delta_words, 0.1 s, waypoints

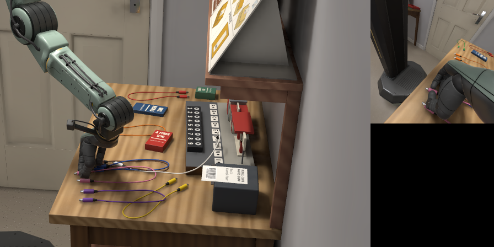R -235 867 1440, -25 96 -15, -19 10 98, 0, tips 22 41 128, 25 65 130, 8 53 82, -13 49 73. Camera 866, 2 44 90, 100 -5 0

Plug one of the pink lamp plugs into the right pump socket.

R right 0 tipaway 0t500502500i500498499m500500500r500500500
